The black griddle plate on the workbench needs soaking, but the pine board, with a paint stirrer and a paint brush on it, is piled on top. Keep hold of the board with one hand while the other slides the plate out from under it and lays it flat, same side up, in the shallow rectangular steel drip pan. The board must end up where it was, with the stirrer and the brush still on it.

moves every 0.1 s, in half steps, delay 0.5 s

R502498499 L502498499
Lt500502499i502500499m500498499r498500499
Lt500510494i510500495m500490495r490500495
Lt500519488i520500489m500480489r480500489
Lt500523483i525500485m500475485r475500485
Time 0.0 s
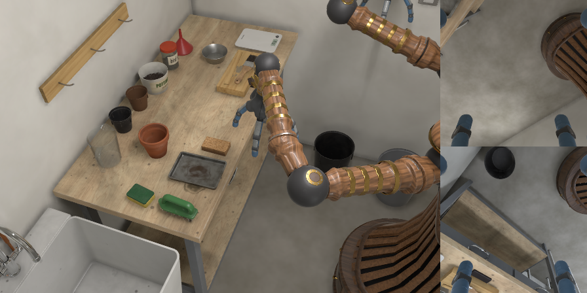C547 R666785700500600500463500407196t500390679i609500679m500609679r391500679e599727623 L523789534500600500537500593195t500610679i610500679m500390679r390500679e544740434

Lt500518486i520500487m500480487r480500487
Lt500511491
Lt500503496
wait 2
R495498496503496500500 L501498502503500500500
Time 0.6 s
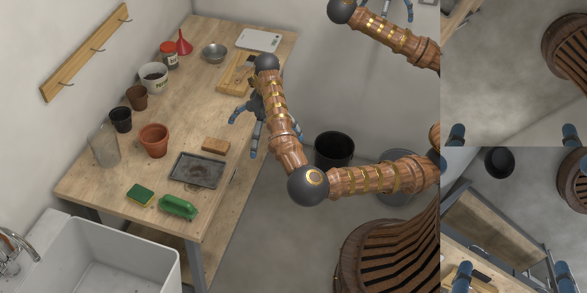C547 R666785700500600500463500407196t500390679i609500679m500609679r391500679e599727623 L523789534500600500537500593195t500631665i630500668m500370668r370500668e544740434

R481498494507490500500 L500498510506502501500e501492504
R463498489513480501500 L496496522510504500500e503478505
R449498487517472500500 L493492535516506501500e500488510
R442498484517470500500 L489490547520508501500
R440498484519470499500 L487490558523508501500
R439498487520468501500 L486490564526508502500
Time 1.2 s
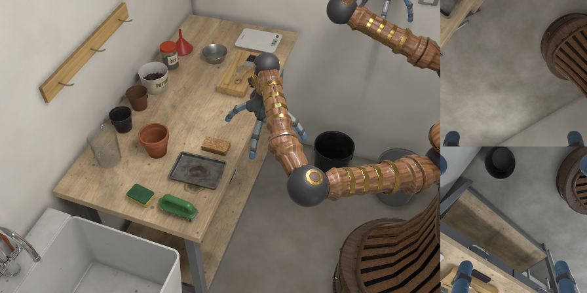C547 R665785700500600501464501407196t500390679i609500679m500609679r391500679e598727622 L523789534500600501537499593195t500637658i638500662m500362662r362500662e544740434

R441500486518468502500 L486490564527510503500
R444500486518468502500 L488490562527510503500
R442498487520468501500 L488490562527510503500
R442498487520470501500 L486490564527510503500
R442500487518470502500 L487490565527510503500
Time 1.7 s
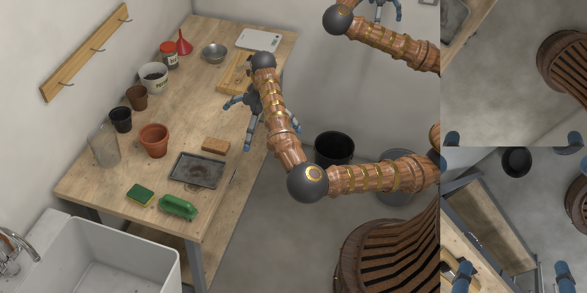C547 R651785698498599516488515402196t500390679i609500679m500609679r391500679e591728604 L520787546500599515543486589195t500637658i638500662m500362662r362500662e544740436

R442500487518468502500 L487492565527508503500
R443500489518468502500e492524444 L487492565527508503500
R443500489518470502500 L486490564526510502500
R443500489520470501500 L487490565526510502500
R443500489520468501500 L487492565527508503500
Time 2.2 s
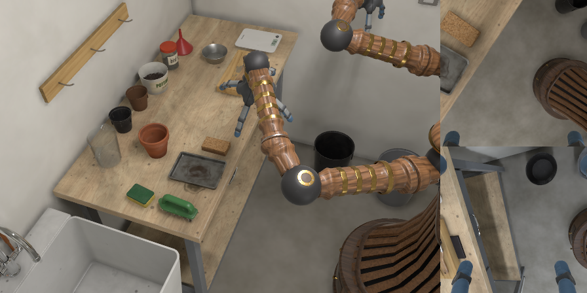C547 R633785695490594532519534408196t500390679i609500679m500609679r391500679e587730584 L515784565502592538552466579195t500637658i638500662m500362662r362500662e541749441

R442500487518468502500 L486492564527508503500
R443500489518468502500 L487490565527510503500
R443500489518468502500 L487492565527510503500
R443502489518468502500 L486494566526508502500
R443500489518468502500 L486492566527508500500
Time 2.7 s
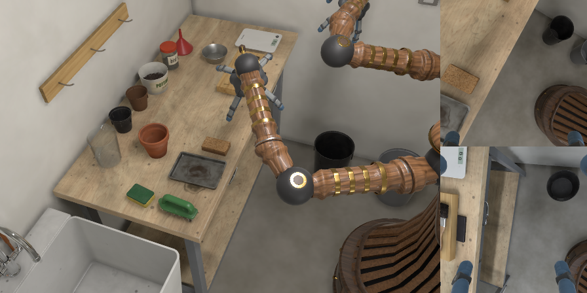C547 R615785692478587544544549425196t500390679i609500679m500609679r391500679e586734568 L511782584505581559559450563195t500637658i638500662m500362662r362500662e539759449

R444500490518470502500 L487492565527508503500
R443500492518470502500 L487492565527508503500
R444500490520468501500 L487492565526508502500
R443500489518468502500 L486490566526508502500
R443500489518468502500 L489492567527508503500
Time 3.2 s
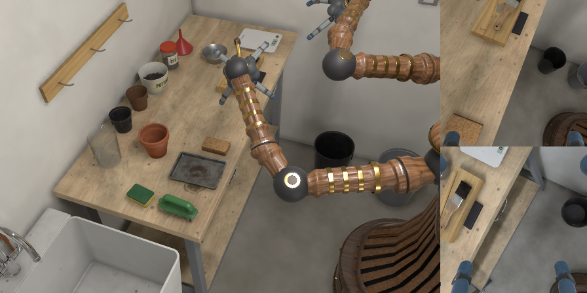C547 R598785689463578550564561453196t500390679i609500679m500609679r391500679e586740557 L507779603511564576565438544195t500637658i638500662m500362662r362500662e538771460

R443500492518468502500 L489492567527508503500
R443500492518468502500 L486492566526508502500
R444500490518468502500 L486490566526508502500
R443498489518468502500 L489492561524508500500
R444498490518468502500e496524508 L492492555521506502500
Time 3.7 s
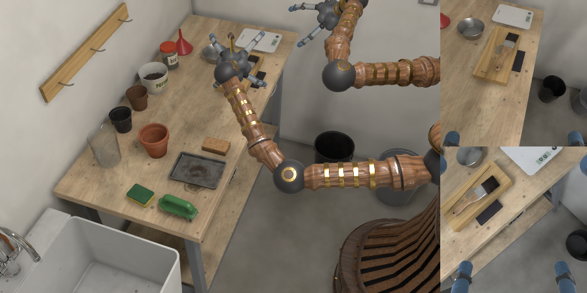C547 R580784686448569550574566486196t500390679i609500679m500609679r391500679e586747552 L502776622518544588569430521195t500637658i638500662m500362662r362500662e540781476

R443500492518468502500 L494494541516504501500
R443500492518468502500 L498494526510502500500
R451498490517472503500 L499496513506500501500
R464496491512478504500
R478498493507488503500
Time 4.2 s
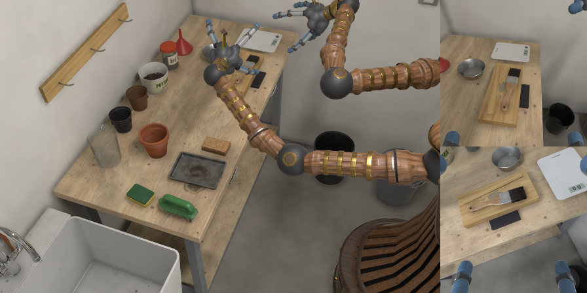C547 R563784683433560543573566521196t500390679i609500679m500609679r391500679e585755552 L498774641526522594570429497195t500637658i638500662m500362662r362500662e545785497

R493498497503496500500
hold
hold
hold
hold
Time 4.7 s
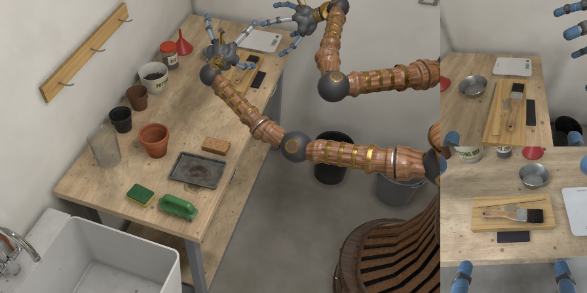C547 R547784681422554533562560550196t500390679i609500679m500609679r391500679e584761556 L496773648529514595571430489195t500637658i638500662m500362662r362500662e548783508

L505496497
R505496497 L507496495
L507496495
hold
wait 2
R502500499 L503500498
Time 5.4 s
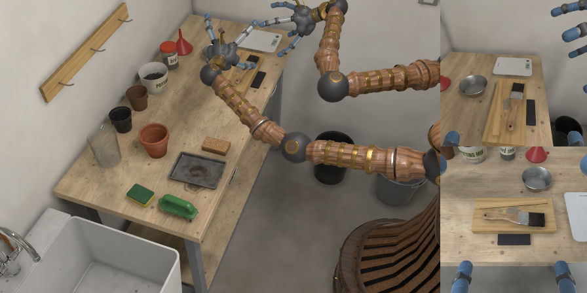C547 R546784681421553532561560552196t500390679i609500679m500609679r391500679e584762557 L497773648529514595571430489195t500637658i638500662m500362662r362500662e548783507

R502508499 L503508498
R502520499e500520503 L503520498e504516512
R502530499e500534503 L503530498e504532512
R502540499e500546503 L503540498e504540512
R502548499e500552503 L503546498e504542509
R504554499e500556503 L503552498e504544509
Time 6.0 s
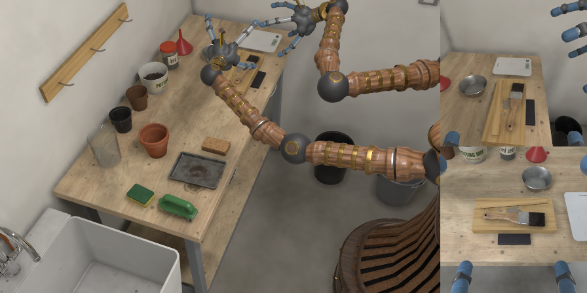C547 R546784680421553532561560552196t500390679i609500679m500609679r391500679e584762556 L497773648529514595571430489195t500637658i638500662m500362662r362500662e548784507

R503550498e500552503 L503548498e504542509
R502542499e500548503 L503542498e503538510
R502540499e500548503 L503542498e503538510
R502540499e500546503 L503540498e503538510
R502542499e500548503 L503542498e503538510
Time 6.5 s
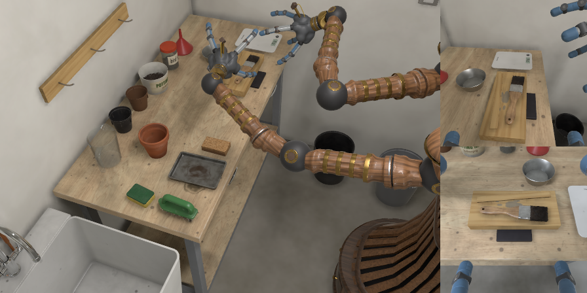C547 R546796680421553532561560552196t500390679i609500679m500609679r391500679e584771556 L497785648528515595571430489195t500637658i638500662m500362662r362500662e548794507

R503544498e500548503 L503542498e503538510
R503544498e500548503 L503542498e503538510
R502540499e500546503 L503540498e503538510
R502540499e500548503 L503542498e503538510
R502542499e500548503 L503542498e504538509
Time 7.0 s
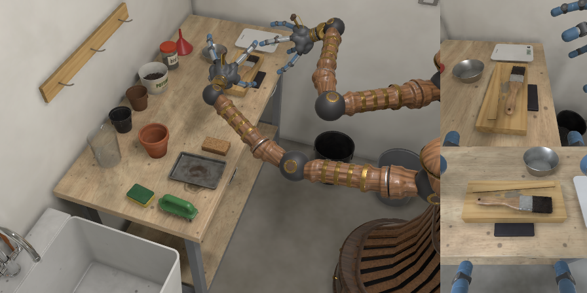C547 R546809680421553532561560552196t500390679i609500679m500609679r391500679e584784556 L497798648528514595571430489195t500637658i638500662m500362662r362500662e548807507

R502538499e500544503 L503536498e503536510
R502526499e499538506 L503526498e503530510
R502514499 L503514498
hold
hold
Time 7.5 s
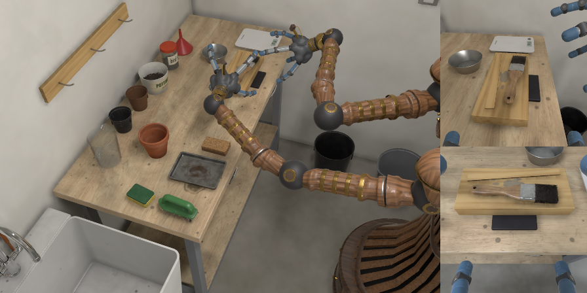C547 R547822680421553532561560552196t500390679i609500679m500609679r391500679e584797556 L497810648528514595571430489195t500637658i638500662m500362662r362500662e548819507

R504500499
hold
R502500499
R497502500
R483508507
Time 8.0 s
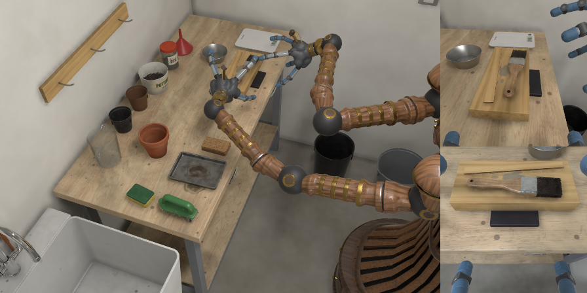C547 R546827680421553532561560552196t500390679i609500679m500609679r391500679e584804556 L497815648529514595571430489195t500637658i638500662m500362662r362500662e548826507

R469514515 L504500502
R459518519 L502508516500496500500
R455520520 L501514529502492499500
R455520520 L501520536502490499500
R455520520e498512521 L500522542500490500500
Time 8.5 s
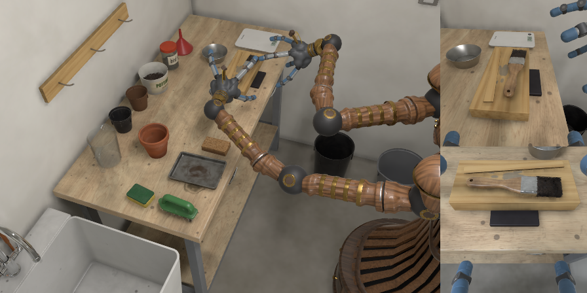C547 R546828681421553532561560552196t500390679i609500679m500609679r391500679e584804556 L497816648529514595571430489195t500637658i638500662m500362662r362500662e548826507

R455520520e498512521 L498522543500490500500
R455520520501500502500e498514521 L501522543500488500500
R457520518 L498522543501488502500
R462520515 L497520541501488502500
R475520510 L502518540500490500500
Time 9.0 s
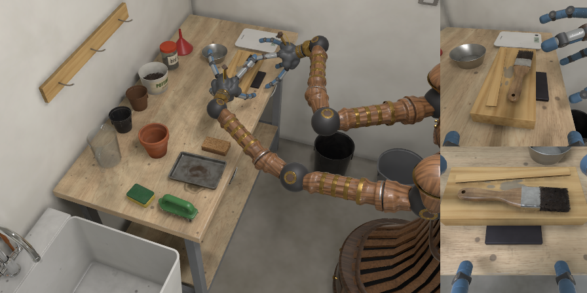C547 R533833686422554531561560552196t500390679i609500679m500609679r391500679e584808560 L496820655523514596571430493195t500637658i638500662m500362662r362500662e550827511

R486520505t500501501i498500501m500498501r502500501 L504518537500492500500i499500500m500501500r501500500
R491520501t500505501i493500502m500493502r507500502 L509512530500494500500t500497502i495500503m500505503r505500503
R493520500t500503500i497500500m499498500r503501500 L512510524t500497504i496500502m500504502r504500502
R494520499t500502500i498500500m497498500r502503500 L509508520t500498502i498500502m500502502r502500502
R497518500t500504501i494500501m496494501r505504501 L510508517t500501499i500500499m500500499r500500499
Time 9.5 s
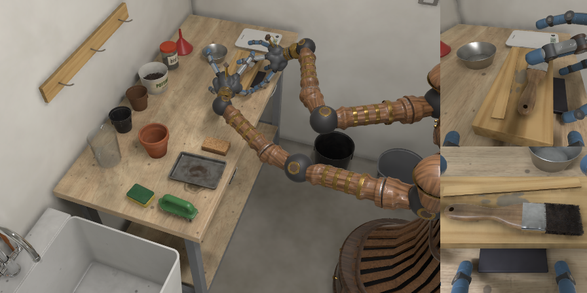C547 R521840692421553531561560552196t500390679i609500679m500609679r391500679e583811565 L494826668514513598571430500195t500637658i638500662m500362662r362500662e555826520

R497518500t500508502i488500503m495490503r510505503 L509506509t500496504i496500502m500504502r504500502
R497518500t500506501i492500502m495494502r506506502 L507502500t500497503i496500501m500504501r504500501
R499516498t500506500i491500501m494493501r507506501 L505500497t500496504i495500502m500505502r505500502
R500514497t500502500i498500500m494500500r501506500 L503502493t500495504i495500503m500499500r504500503
R500514497t500503500i495500500m494497500r503506500 Lt500495504i495500504m500498499r505500504
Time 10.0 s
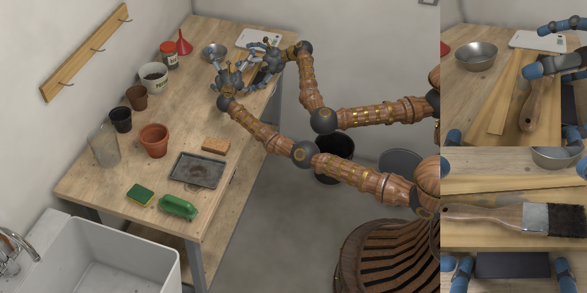C547 R519843692422554532562559552190t500394679i605500680m505603680r397495680e583813567 L496830676511513599571430501195t500634661i634500664m500366664r366500664e561821532

R502514499t500499500i501500500m494503499r498507500 L505500494t500495504i495500504r505500504
R502516499t500502500i498500500m493500500r501507500 L505500494t500496503i495500504r506500504
R502516499t500499500i502500500m493505500r497508500 L504502495t500496503i494500504r506500504
R502518499t500502500i498500500m493501500r500508500 L504502495t500496503i494500504r506500504
R502518499t500498500i502500500m492505500r496509500 L507500495t500497503i494500504r505500504
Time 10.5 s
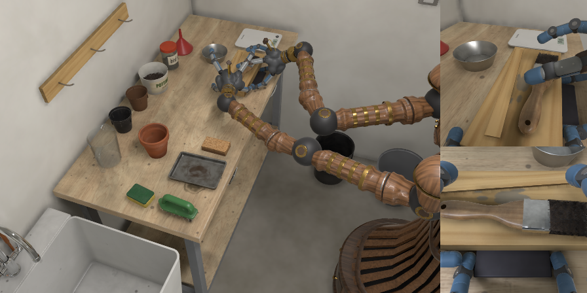C547 R520844692422554531561560552169t500403681i593500682m506591683r408493682e583814567 L496831677511513598571430502195t500629666i628500667m500369665r372500667e563819534

R502520499t500501500i498500500m491502500r499509500 L505502494t500497502i495500503r500500499
Rt500498500i502500500m491507499r495510500e500504500 L504502495t500494504i495500503r499500499
R502520499t500502500i498500500m490503500r498510500 Lt500496503i495500503
R502522499t500499500i502500500m490507499r494511500 L505502497t500497502i496500503
R502522499t500502500i498500500m490504500r497511500 Lt500497502i497500502
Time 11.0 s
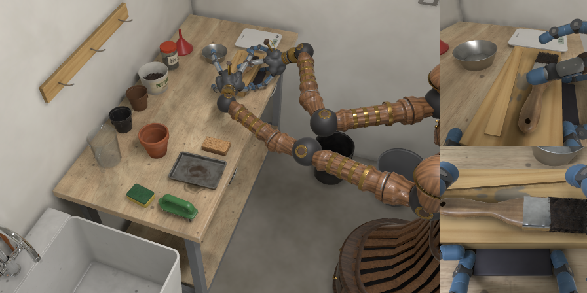C547 R520845692421553531561560552165t500404681i592500682m509588683r411491682e583815566 L496832677511513599571430502195t500622671i620500672m500368664r379500672e563820534

R500522500i498500500m489504500 Lt500497502
Rt500509499i490500499m489496499r504512499 L505500497
Rt500509499i490500499r505512499 Lt500498501
Rt500508499i491500499m488496499r505512499 Lt500498501
Rt500504500 Lt500501499i496500502m500503502r503500502
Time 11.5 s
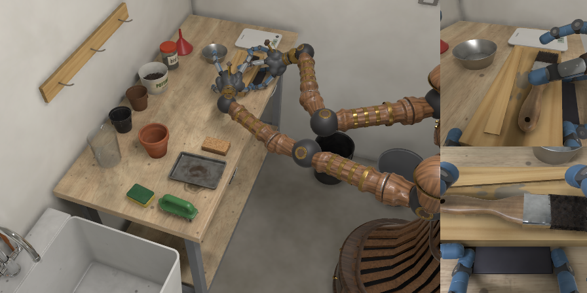C547 R521846692421553531561560552163t500403681i593500682m511586682r413488682e583814566 L496832677511513599571430502195t500617675i614500677m500368664r378500672e563821533

Rt500502500i497500500r504513501 Lt500503498i499500500m500501500r501500500
Lt500499500m500506504r505500503
Ri499500500 L507498495t500498501m500511507r500499500
Lm500512509
L507498495m500499499r499500499
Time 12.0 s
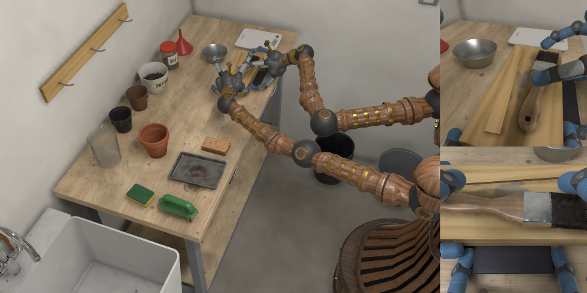C547 R521847692421553531561560552149t500414680i582500681m512582680r416487680e583815566 L496833677511513599571430502195t500613677i613500677m500368664r378500672e563821533

Lt500502499i498500501m499503501r504500502
L508498497t500498500i492500503m499508503r510500505
Ri501500500r503513501 Lt500495501i487500504m499513506r514500506
Rm488499501 Lt500494502m499512506r514499506
Rt500499500 Lt500496501i493500502
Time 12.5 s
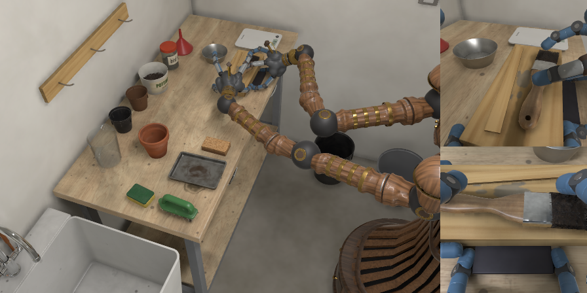C547 R521847692421553531561560552148t500415680i580500681m512582680r416487679e583815566 L496833676511514599571430502195t500613677i612500678m501375670r379500672e562822532

R502514499t500506500i491500500m488489501r512513501 Li497500501
Rt500516500i476500499m488475500r527513501 Lm498508503
R502514499t500517500i475500498m488473499r528513500
R502512499t500519499i472500496m487464497r537514498 Lr511497504
R502508499t500505500i493500499m485476499r526516500
